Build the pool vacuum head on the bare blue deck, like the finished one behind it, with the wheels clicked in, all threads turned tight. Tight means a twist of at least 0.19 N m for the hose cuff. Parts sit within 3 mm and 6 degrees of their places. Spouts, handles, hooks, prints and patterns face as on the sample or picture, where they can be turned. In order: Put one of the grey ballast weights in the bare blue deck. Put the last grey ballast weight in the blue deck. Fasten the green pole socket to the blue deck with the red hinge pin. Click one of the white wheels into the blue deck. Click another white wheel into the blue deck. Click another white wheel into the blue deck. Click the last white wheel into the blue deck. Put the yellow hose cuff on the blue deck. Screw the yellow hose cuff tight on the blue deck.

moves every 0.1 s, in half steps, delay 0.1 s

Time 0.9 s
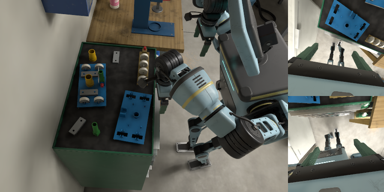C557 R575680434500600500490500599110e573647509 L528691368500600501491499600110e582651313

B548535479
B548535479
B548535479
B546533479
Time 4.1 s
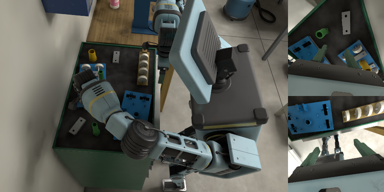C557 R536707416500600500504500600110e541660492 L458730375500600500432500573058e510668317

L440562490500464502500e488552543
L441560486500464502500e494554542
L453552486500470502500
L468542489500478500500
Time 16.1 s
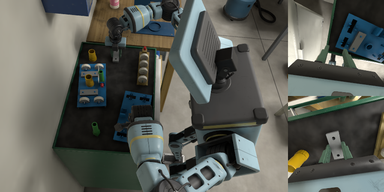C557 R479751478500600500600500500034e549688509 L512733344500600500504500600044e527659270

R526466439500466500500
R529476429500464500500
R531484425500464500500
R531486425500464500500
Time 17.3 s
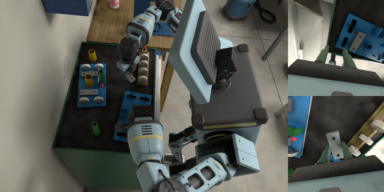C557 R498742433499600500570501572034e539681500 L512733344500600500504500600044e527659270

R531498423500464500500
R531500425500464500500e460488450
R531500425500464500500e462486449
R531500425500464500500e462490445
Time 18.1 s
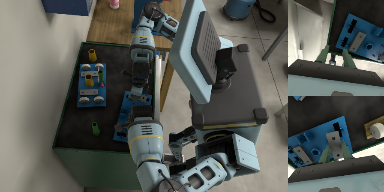C557 R512743401499600500524500597034e522678478 L512733344500600500504500600044e527659270

R511508478498488500500
R504500494500496500500
R500498500
hold
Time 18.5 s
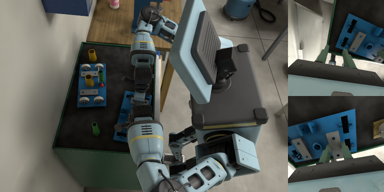C557 R513745397499600500516500599034e519678473 L512733344500600500504500600044e527659270

hold
hold
hold
R500500502
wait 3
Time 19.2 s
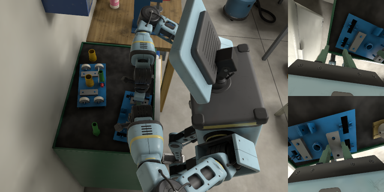C557 R513745397499600500516500599034e519679473 L512733344500600500504500600044e527659270

R500504492
R499510486500502498500
R500516488
R500520496
R500520500
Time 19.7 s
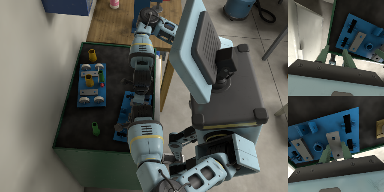C557 R513747395500600500517500599034e518680471 L512733344500600500504500600044e527659270

R500518502
R500510500
R500504500
hold
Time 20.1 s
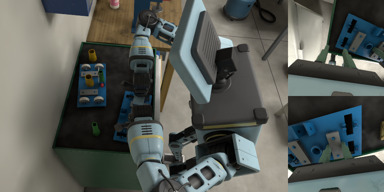C557 R513751395500600500517500599034e517682471 L512733344500600500504500600044e527659270

hold
R500502500500500498511
hold
hold
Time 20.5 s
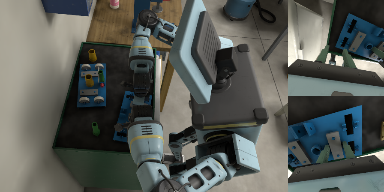C557 R513751395500600500517500599043e517682471 L512733344500600500504500600044e527659270

hold
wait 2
R500480500 L482492505504512506508
R500462504502502502500 L466484511508524510500
R501454526506510506500 L457482514511530514500
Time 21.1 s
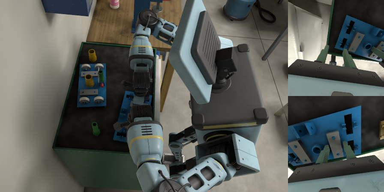C557 R513749395501600500517500599045e517682471 L510732344497600502510498599052e527660270

R502458550510522510500e525458529 L453488516511534514500e502506490
R503464570515528513500e532458539 L451490518511534514500
R503472582515530515500e536468543 L449490518511532516500
R503478586515530515500e538476549 L449492516513532516500
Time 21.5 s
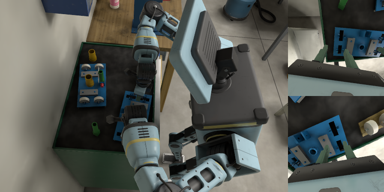C557 R514740406493599509532494594045e522674476 L500729348489599512534493594052e527661268

R505482588517532513500e540478548 L451492516513534514500
R503480588517532515500 L451490518511534516500
R505486588517530515500 L451494518511532516500
R506488590517530513500 L453496516511532514500
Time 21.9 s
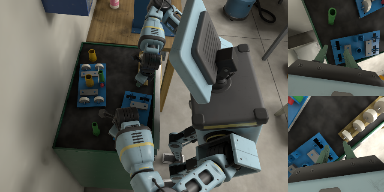C557 R515736425486596522554489583045e531669487 L489727352483596524557490582052e526665267

R505488588517532513500 L451494516513532514500
R505488588517532513500e544498542 L451496518513534514500
R506488590517530515500e548500542 L453496518511534516500
R508490590517530515500e548506542 L455496518511532516500
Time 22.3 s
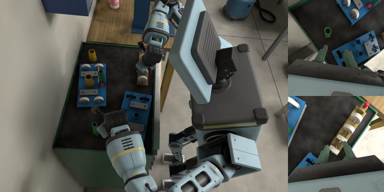C557 R516734444483591537573487567045e540669497 L478726355480591537576491564052e523671266

R510492590517530515500 L455498518513532514500
R507490588517532515500 L453498518513534514500
R507494588517532513500 L453504518511534514500
R507494588517530513500 L459508516511530516500
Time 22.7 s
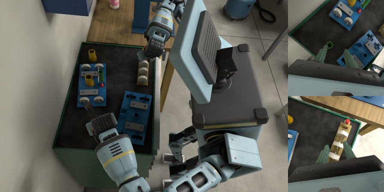C557 R517732463483584551588489547045e551672506 L468726359482585549590495543052e521678267

R510496590517530515500 L466512513511526514500
R510496590517532515500e551528532 L482508507506516508500
R509498586515530515500e549516524 L494504502e498502500
R509504572515526513500e539508516 L500500500e502492500
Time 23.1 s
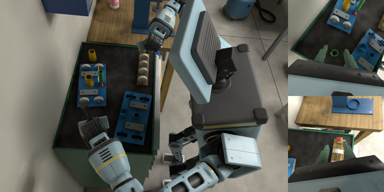C557 R519731483488576564597495524045e562679513 L462728361483581556596500529052e518684268

R506508554510520510500e524502507
R503508528506510504500
R500504508
hold
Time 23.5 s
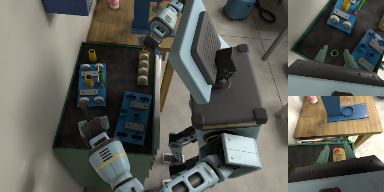C557 R520733492491571570599500513045e568680516 L463728361483581556596500529052e518684268

R500500500
R500502500 L500504500
R500514496 L502522500
R500530494 L502542500
R500536494 L502548500
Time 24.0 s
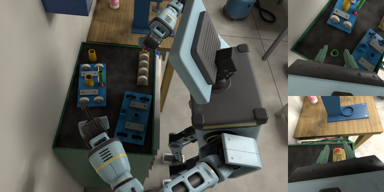C557 R520734492491571570599500513045e568680516 L463729361483581556596500529052e518684268

R500536496 L500540500
R500532498 L500526500
R502528498
R502518500
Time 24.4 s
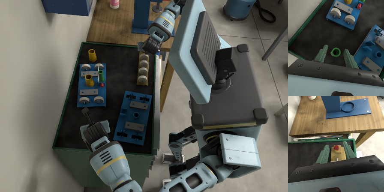C557 R520741491491571570599500513045e565682515 L463738361483581556596500529052e518688268

R500506500
hold
R500500500500500500460 L502500500500500500460
R500500500500500500460 L500500500500500500460
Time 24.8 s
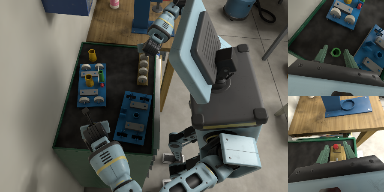C557 R520744491491571570599500513045e564683515 L463738361483581556596500529052e518688268

R500500500500500500463 L500500500500500500460
L500500500500500500463
hold
hold
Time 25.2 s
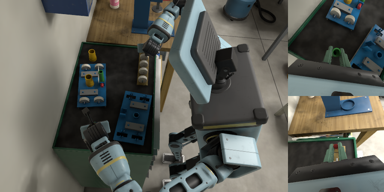C557 R520744491491571570599500513015e564683515 L463738361483581556596500529023e518688268

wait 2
R500486500 L500486500e502488500
R500470500 L502470502500498500500e502478502
R500456500 L512452512500494500500e504464504
R500450498498502500500 L527446523498488500500e504460506
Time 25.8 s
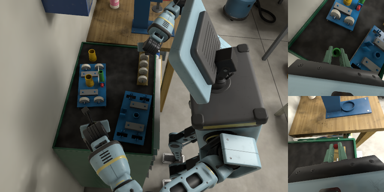C557 R520740491491571570599500513015e565682516 L463735361483581556596500530022e518686268

R495450482486504501500 L546446540498482500500e506452508
R493456464474504501500 L562458554500480500500e503446520
R486468447466504501500 L570466561500480500500e499446530
R483486433464506501500 L574478561498480500500e495450538
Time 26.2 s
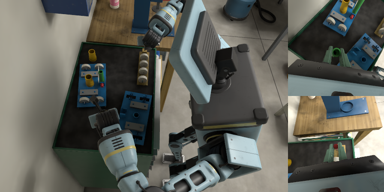C557 R519730487492577563599501511015e567678516 L472724369476581553592500540022e519676270

R479496427462506501500 L574484561500480500500e496448548
R479504425462504501500 L570494557500480500500e494454552
R479510425462504501500 L554506546500484498500
R481510425464506501500e480490489 L537508533502490500500
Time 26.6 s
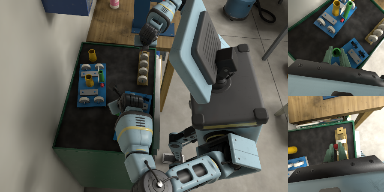C557 R516729472493591540600504506015e563674513 L488721382469582548585501553022e518665280

R479512423464506499500e480490489 L519506515502494500500
R479514423462504501500e482498489
R479518425462504501500
R481514425462506501500
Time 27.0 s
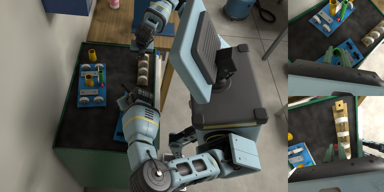C557 R511731455494599515600505501015e559673510 L493722386467582547582500557022e517664284

R481516425462506501500 L500500500
R479518427464504501500
R479518427464504501500
R479518427462506501500e484514495
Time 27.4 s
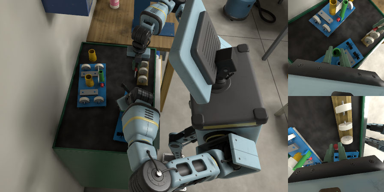C557 R507734439494599488600506495015e554676509 L493722386467582547582500557022e517664284

R481518427462506501500
R481520427464506501500
R481520427464504501500
R481520429462504501500
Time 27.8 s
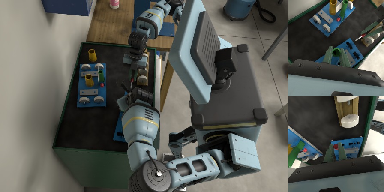C557 R503738423492592462599504490015e550679508 L493722386467582547582500557022e517664284

R481522431462506501500
R481524435464506501500e480530493
R484526445468504503500
R488526458474504503500
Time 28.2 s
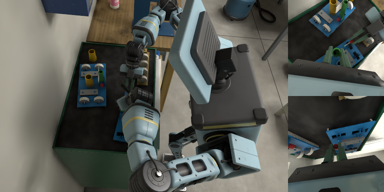C557 R499742410490581442599501485015e545686506 L493722386467582547582500557022e517664284

R495518476484502501500
hold
R500500500
hold
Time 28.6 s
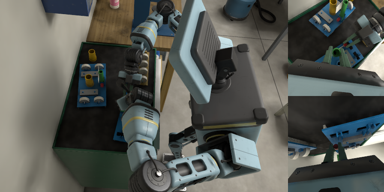C557 R497746402488570430599500483015e543691505 L493722386467582547582500557022e517663284

L500500498502500500500
L498506494514498497500
L498512488524498497500
L497514484524500497500
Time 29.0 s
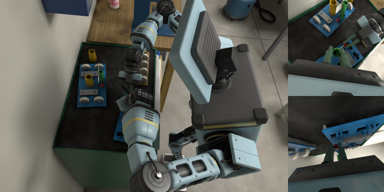C557 R497746403488570430599500483015e543691505 L493723386467580550582497558022e517665282

L498510488516500497500
L498506492
L500504494
L502506502492500502500
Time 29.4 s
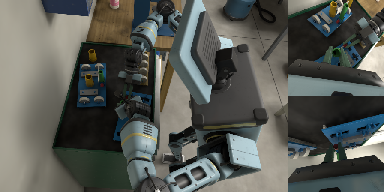C557 R497746402488571430599500483015e543691505 L492725383468574560581489557022e518672274

L502510510484500503500
L501510516478500503500
L501510516480500503500
L502506508488500502500
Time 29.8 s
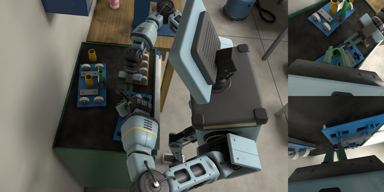C557 R497746402488571430599500483015e543691505 L493726384468578554581494558022e516669280

hold
L500500500
hold
hold
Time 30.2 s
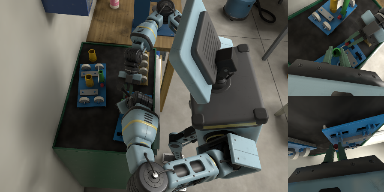C557 R497746402488570430599500483015e543691505 L493727386466581548582499558022e515667284

hold
L500512500e500496506
L502526500e496506502
L502532500
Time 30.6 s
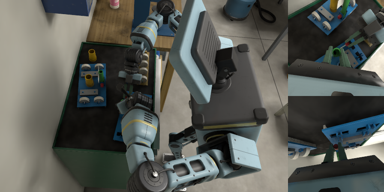C557 R497746403488570430599500483015e543691505 L493729386466581548582500558022e515667284

L500528500
L500514500
hold
hold
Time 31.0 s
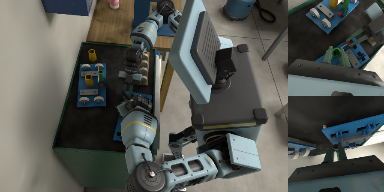C557 R497746403488570430599500483015e543691505 L493733386466581548582500558022e514669284

hold
R500504492
R497506484500498500500
R497506480
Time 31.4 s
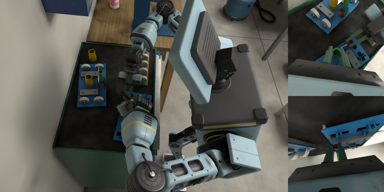C557 R497747401488571430599500484015e543691505 L493733386466581548582500558022e514669284

R497504480
R497502480
R495500482
R495500480
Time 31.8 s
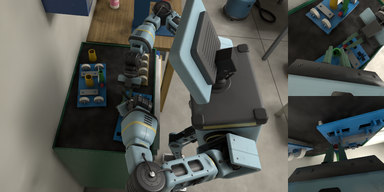C557 R497747397489571430599500484015e539691502 L493733386466581548582500558022e514669284

R497500480
R497500484
hold
hold
